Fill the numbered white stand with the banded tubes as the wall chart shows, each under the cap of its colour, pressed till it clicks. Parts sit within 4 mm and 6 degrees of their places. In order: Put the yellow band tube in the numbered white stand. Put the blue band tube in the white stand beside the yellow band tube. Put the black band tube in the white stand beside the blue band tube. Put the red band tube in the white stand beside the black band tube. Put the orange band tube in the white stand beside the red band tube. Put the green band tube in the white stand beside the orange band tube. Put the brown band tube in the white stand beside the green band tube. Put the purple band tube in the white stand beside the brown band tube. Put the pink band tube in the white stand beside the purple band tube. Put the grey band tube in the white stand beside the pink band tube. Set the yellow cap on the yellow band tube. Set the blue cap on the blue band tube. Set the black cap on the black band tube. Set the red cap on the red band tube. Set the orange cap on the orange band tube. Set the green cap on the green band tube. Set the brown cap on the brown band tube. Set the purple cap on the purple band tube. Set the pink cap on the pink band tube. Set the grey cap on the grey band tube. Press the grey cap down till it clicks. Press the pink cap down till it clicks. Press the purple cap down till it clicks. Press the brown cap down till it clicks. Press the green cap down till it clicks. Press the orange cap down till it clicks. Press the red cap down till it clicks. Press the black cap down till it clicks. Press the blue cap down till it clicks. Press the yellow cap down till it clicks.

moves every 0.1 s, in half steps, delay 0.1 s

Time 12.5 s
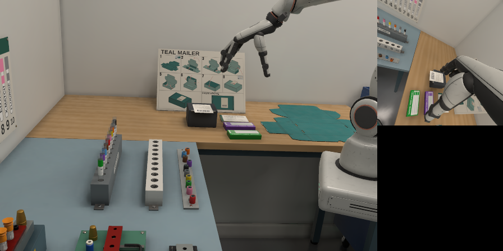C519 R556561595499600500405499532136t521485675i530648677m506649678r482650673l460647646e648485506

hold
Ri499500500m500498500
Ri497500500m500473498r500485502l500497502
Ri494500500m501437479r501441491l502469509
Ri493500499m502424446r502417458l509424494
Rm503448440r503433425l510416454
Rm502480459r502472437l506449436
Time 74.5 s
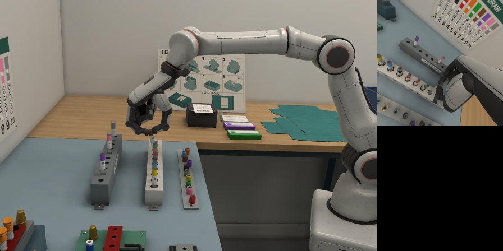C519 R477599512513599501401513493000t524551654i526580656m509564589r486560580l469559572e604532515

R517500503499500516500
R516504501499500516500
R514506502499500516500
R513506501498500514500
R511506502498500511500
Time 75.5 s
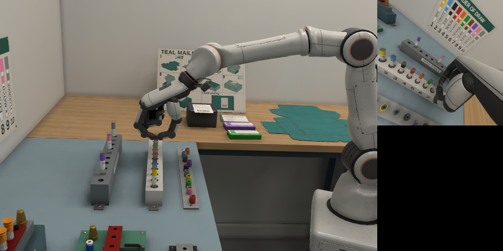C519 R480603513494600500400494493000t524551654i526580656m509564589r486560580l469559572e619526514

R503510500t500504499i501496498r500501500
R503508500t500501500i500499500r500500499
R503506500t500499500i500501500r500499500
Rt500499500i500501500r500499500
Rt500498499i500502499
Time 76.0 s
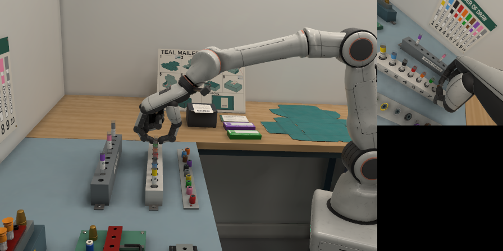C519 R480606513494600500400494493001t524550655i526581657m509564589r486559580l469559572e618526514

Rt500497499i499502499r500501500
Rt500493500i499508500m500499505r500499503l501498503
R501496502t500495500m500498509r500499505l500499505
R501482502m500498510r500498510l501496506
R503462500m499500509l501498507
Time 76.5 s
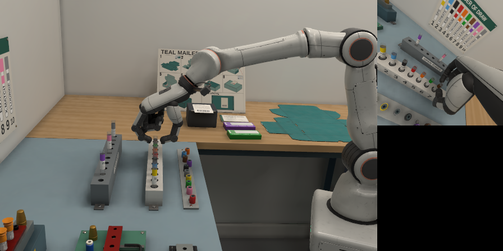C519 R480606513494600500400494493011t524543654i525589657m509562597r486558584l469557576e618526514

R499442496t500500501m499500506r500499506l501499506
R492436486
R476452463m500500502r499500503l500500502
R460474440m500501502l500500502
R451490425
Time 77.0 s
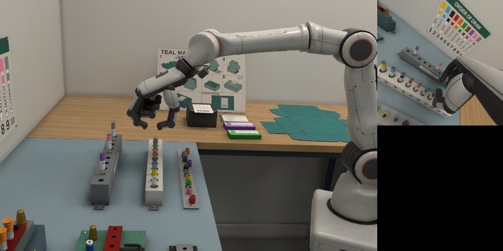C519 R476593507494600500400494493011t524543655i525590657m509561604r486557593l470555584e617526513

R447492420
R446490418498500501500
R446490418
R446490418
R447492420
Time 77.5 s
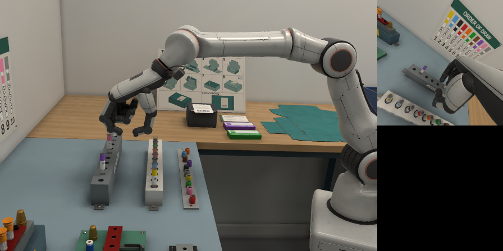C519 R461591485495600500400495493012t524543655i525590657m509562605r486557594l469555585e601533508

R453494428
R459500436
R471516457498500501500
R484534474
R495542494
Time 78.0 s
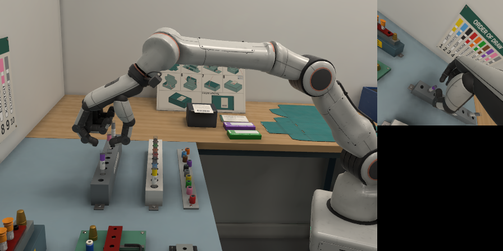C519 R450593468496600500400496493012t524543655i525590657m509562605r486557594l469556585e586545500

R503536500
R504522502
hold
hold
hold
hold
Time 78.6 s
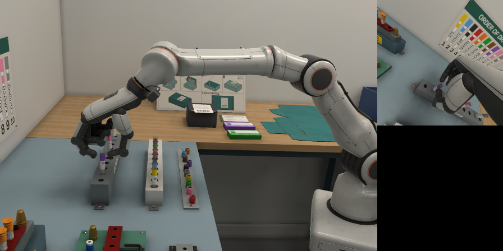C519 R450600468495600499400495493012t524543655i525590657m509562605r486557594l469555585e586544499

R504500502t500505500i500495500
R502502503
Ri500494500
Rt500503500i501494500
R503496500i501494500
Rt500503499i501494499
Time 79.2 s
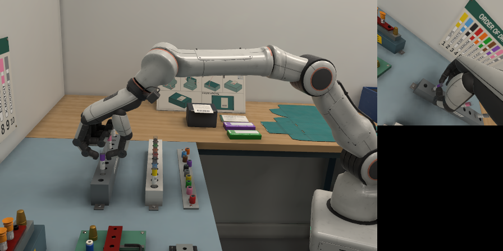C519 R450601468495600499400495493003t524548655i525584657m509562605r486557594l469556585e586544499

Rt500504499i500494499
R503494500t500501499i500498499l501500499
R503478500t501503498i501496497m500500497r500501497l501500497
R504460502t501506497i501493496m500500495r500500496l501501496
R505444504t501506497r500500496l501501496
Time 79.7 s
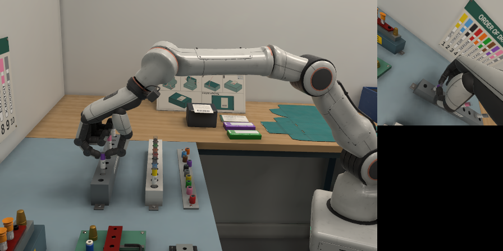C519 R450599468495600499400495493000t524550655i526580657m509562604r486557593l470556584e586544499

R509440509t501507497i501493497m500500495r500500496l501501496
R525456524500500497500m500500496r500501496l501501497
R540478542500500493500m500500496r500501496l500501497
R547494565500500490500m500500496r500501496l500501497
R544502582502500489500m500500496r500501496l500501497
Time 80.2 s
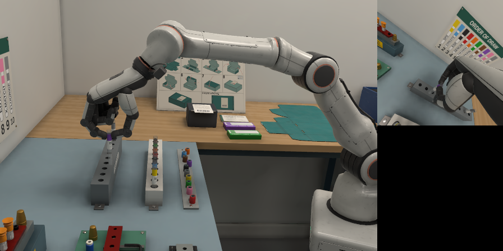C519 R455588473497600500400497493000t525551654i526579657m509562597r486558586l470557578e589542502

R537506596502500489500m500500496r500501496l500501497
R529508598500500490500m500501496r500501497l500501497
R525506600500500490500
R525506596500500490500m500502498r499502498
R527508589500500490500
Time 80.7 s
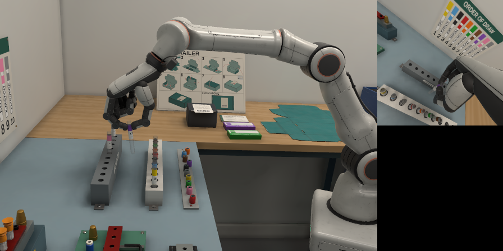C519 R464590497505600500400505492000t525551654i526579657m509563590r486559581l469559573e595536510

R528512581501500492500
R534516567503500493500
R539518554503500493500
R538518539
R533516528500500497500
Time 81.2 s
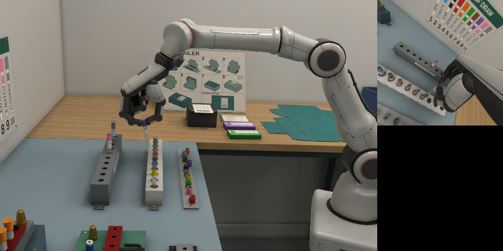C519 R472594517512599501401512492000t525551654i526579657m509564589r485560580l469559573e599534516

R520508518
hold
hold
hold
hold
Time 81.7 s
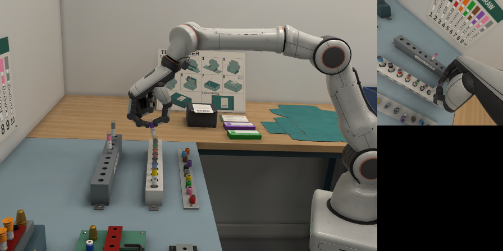C519 R476596521513599501401513492000t525551654i526579657m509564589r485560580l469559573e602532517

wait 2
R503500500
R500504500
R500506500
R501506502
R503504500
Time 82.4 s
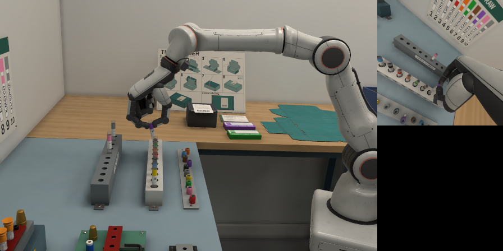C519 R476597521514599501401514492000t525551654i526579657m509564589r485560580l469559573e602533517

R501504502
hold
R501502502
R503504500500500503500
R507504500499500506500
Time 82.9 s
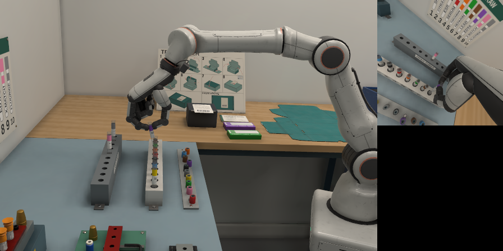C519 R475598521514599501401514492000t525551654i526579657m509564589r485560580l469559573e602533517

R513502501500500510500
R517500503499500516500
R518502502497500517500
R517502503497500517500
R514506502499500516500
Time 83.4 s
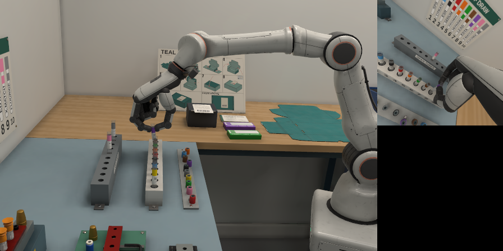C519 R477600521504600500400504492000t525551654i526579657m509564589r485560580l469559573e610529517

R512508503499500513500
R511508502500500510500
R510506500499500508500
R507508500
R504510502
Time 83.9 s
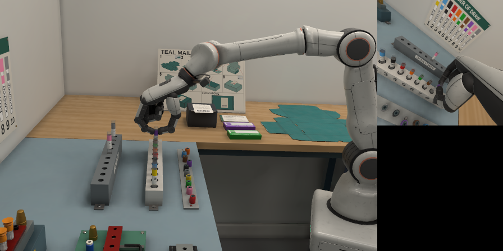C519 R479602521492600499401492492000t525551654i526579657m509564589r485560580l469559573e618526516

R503510500500500500500
R503510500
R503508500t500504499i501496498
R503508500t500501500i500499500
R503506500t500499500i500501500
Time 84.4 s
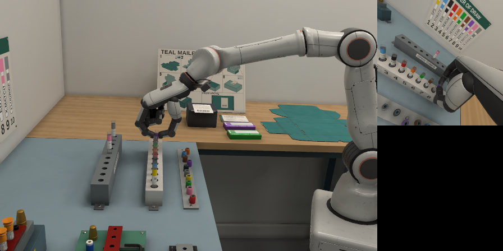C519 R480605521492600499401492492000t524551654i526579657m509564589r485560580l469559573e618526516

Rt500498500i500501500
Rt500498499i500502499
Rt500497499i499503499
Rt500493500i499509500m500499505r500498503l500499502
R501494502t500495500i499507500m500499508r500497509l500499505
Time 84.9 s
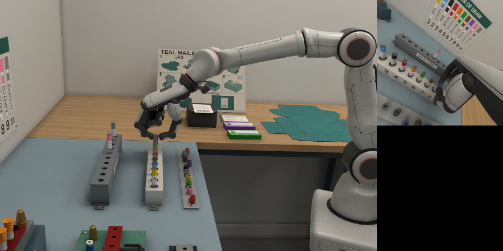C519 R480606521492600499401492492005t524548654i526582656m509564589r485560580l469559573e618526516

R501476502t500498501m500500508r500500507l501498505
R500454500m500500508r500499504l502496505
R494436495m500498506r500500503l501497505
R479436485m500498506r500500503l501499506
R449456470500500497500m500500503r500500503
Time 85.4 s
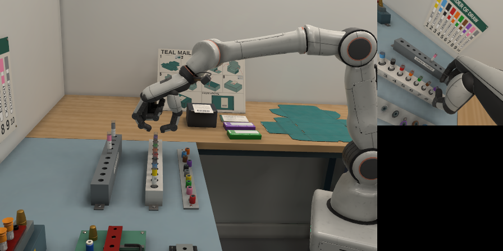C519 R479598521492600499401491492012t524543655i525590656m509562602r486558589l470555580e619526516

R424478456m500500502r500500503
R413490447500500497500
R411488445r500499502
R417490449500500500500
R426498455500500500500
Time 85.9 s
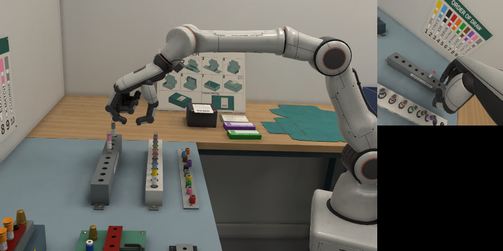C519 R460591509495600499400495492011t524543655i525590656m509561605r486558593l470555585e599534514

R448518469
R473536483
R491542494500500503500
R500538500
R503522500
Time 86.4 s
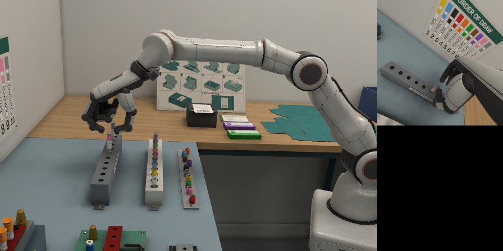C519 R447597501496600500400496492011t524543655i525590656m509561605r486557594l470555585e586544512

hold
hold
hold
hold
R502500503t500503500i500497500
Rt500505500i500495500
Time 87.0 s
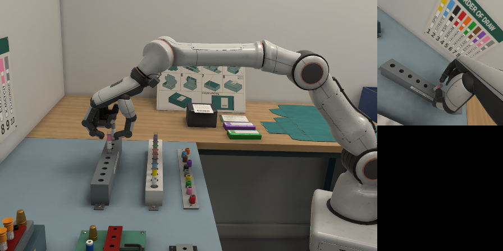C519 R447600501495600500400495492011t524543655i525590656m509561605r486557594l470555585e586543512

R502500503i501495500
Rt500503500i501495500
Rt500502500i501495500
Rt500503500i500495500
Rt500503500i500495500
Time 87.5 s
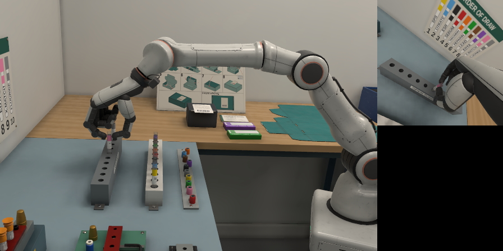C519 R447600502495600500400495492002t524549655i526583657m509561605r486557594l470555585e586543512

R503494500t500500499i500499499
R503478500t501502498i501497498m500501499r500500499l500500499
R503460500t501505497i501495497m500500496r500500496l501500496
R505442504t501507497i501494497m500500495r500500496
R509440509m500500495r500500496l501501496
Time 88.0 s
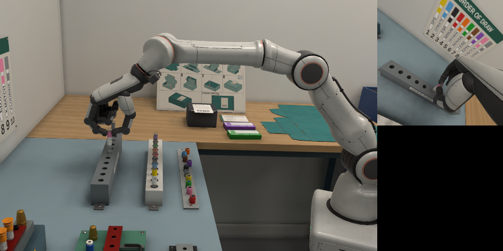C519 R447596502495600500400495492000t525550654i526580656m509562603r486557592l470555583e586543512

R526456523500500497500t500507498i501493497m500500495r500500496l501501496
R544480537500500493500m500500496r500501496
R558498557501500487500m500500496r500501496l500501497
R565508569500500483500m500500496r500501496l500501497
R563516570502500482500m500500496r500501496l500501497
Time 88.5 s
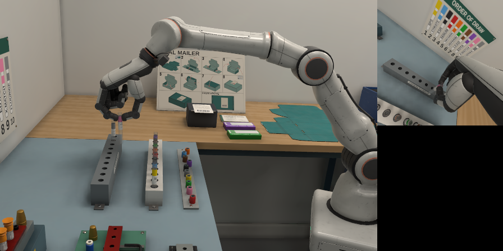C519 R456588509500600500400500492000t524551654i526579656m509562595r486557585l470557577e591540514

R561520567502500482500m500501496r500501497l500501497
R555522559502500486500
R549522548500500490500m500502498r499502498l500501498
R541520537
R533518528502500496500
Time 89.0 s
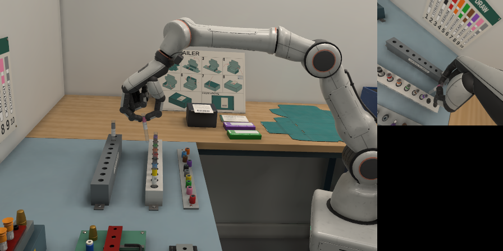C519 R471593525512599501401512492000t524551654i526579656m509563590r486559581l469558573e598535519

R521510515502500496500r500502499l500501500
hold
hold
hold
hold
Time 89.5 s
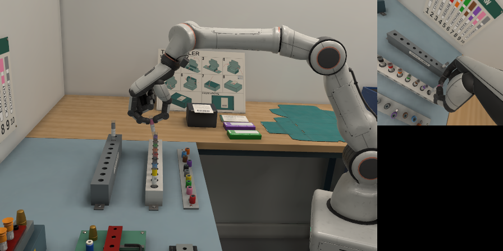C519 R475596529514599501401514493000t524551654i526579656m509564589r486561579l469560572e601533520

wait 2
R503500500
R503504500
R503506500
R503504500
R503502500
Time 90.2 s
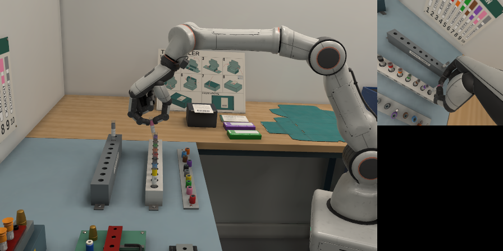C519 R475597529514599501401514493000t524551654i526579656m509564589r486561579l469560572e601533520

R501502502
R501504502
R501504502
R503504500
R506502501500500503500
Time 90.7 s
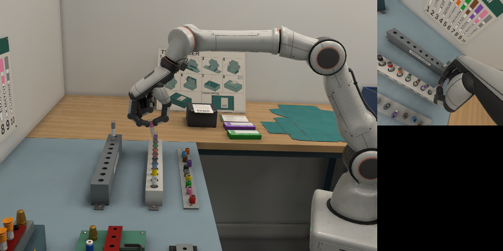C519 R475598529514599501401514493000t524551654i526579656m509564589r486561579l469560572e601534520

R510502500499500508500
R514500502498500514500
R517502503499500516500
R516504501499500516500
R516506501499500516500
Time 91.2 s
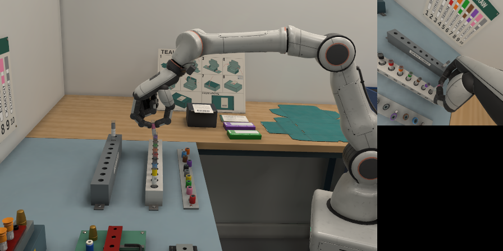C519 R477600529506600500400506493000t524551654i526579656m509564589r486561579l469560572e608530519

R514508502498500514500
R511508502498500511500
R508508501499500508500
R506508501
R503508500
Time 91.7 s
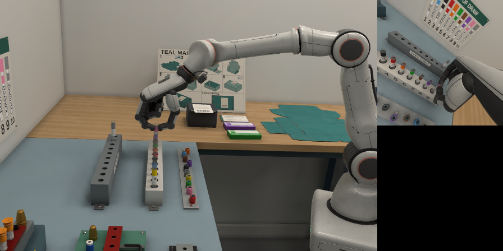C519 R479602529494600499400494493000t524551654i526579656m509564589r486561579l469560572e616527518

R503510500
R503510500
R503508500t501504498i501496498
R503508500t500501500i500499500
R503506500t500499500i500501500
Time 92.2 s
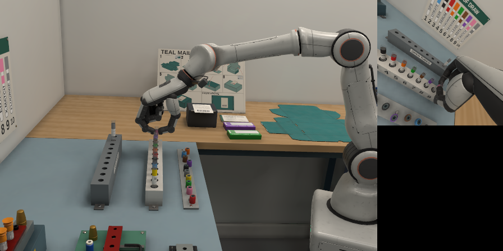C519 R479605530494600499400494493000t524551654i526579656m509564589r486561579l469560572e616527518

Rt500498500i500502500
R503498500501500502500t500498499i500502499
Rt500497500i500502500
Rt500494500i499508500m500499505r500499502l500499502
R503494500t500496500m500498510r500499506l501497507
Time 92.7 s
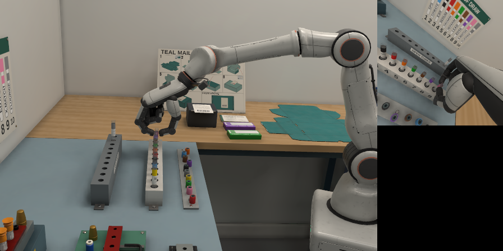C519 R479606530493600499400493493004t524548654i526582656m509564589r486561579l469560572e616527518

R503478500m500497511r500498505l501498505
R500458500m499500508r500497508l501498507
R493440500m499500506r500498506l500500504
R480436500r499501505l500500502
R452452498r500500503l501500502
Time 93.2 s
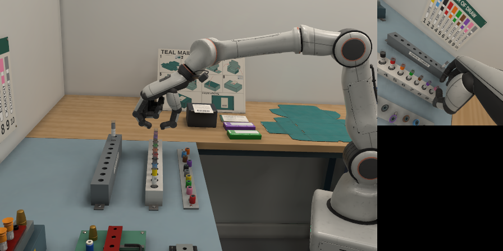C519 R478599529493600500401493493011t524544654i525590656m509562603r486557589l469556581e616527518

R425474495499500498500r500500503l501500502
R408488495r500499502
R402488494500500500500l500499502
R408492492
R421500493501500502500l501499501
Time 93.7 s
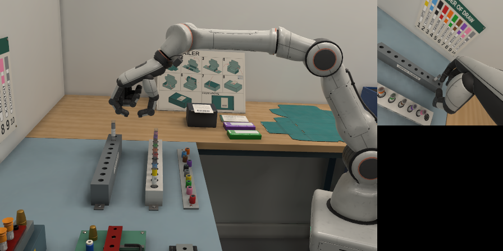C519 R458591528495600499400495492011t524544654i525590657m509561605r486557593l469556584e596537520

R448518496
R473536497
R490542500
R501536502
R504518502
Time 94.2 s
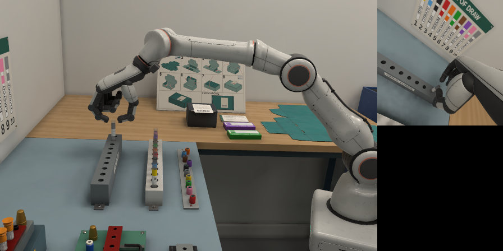C519 R445597527496600500400496492011t524544654i525590657m509561605r486557594l470555585e583547521

hold
hold
hold
hold
R501500502t500503501i500497500
R502502503t500504501i500495500
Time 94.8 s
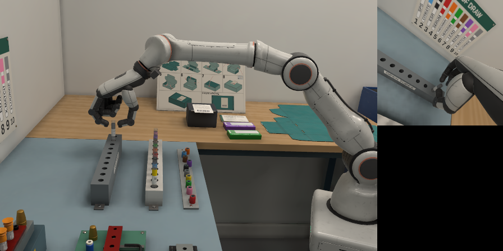C519 R445600527495600500400495492011t524544654i525590657m509561605r486557594l470555585e584546521

R502502503t500504500i500495500m500501501
Rt500503500i500495500
Rt501503500i501495500
Ri501494500
Rt500503500i500494500
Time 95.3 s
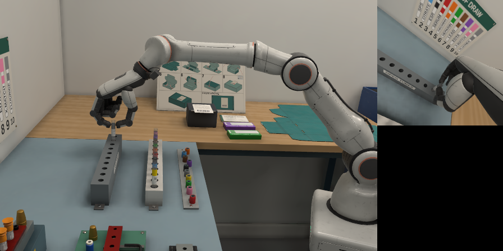C519 R445600527495600500400495492002t524549655i526583657m509562605r486557594l470555585e584546521

R503494500t500499499i500499499
R503478500t500502498i500498498m500500499r500500499l500500499
R503460500t501505497i501495496m500500495r500500496l500500496
R507444503t501507497i501493497l501501496
R514442505499500498500m500500495r500500496l501501496
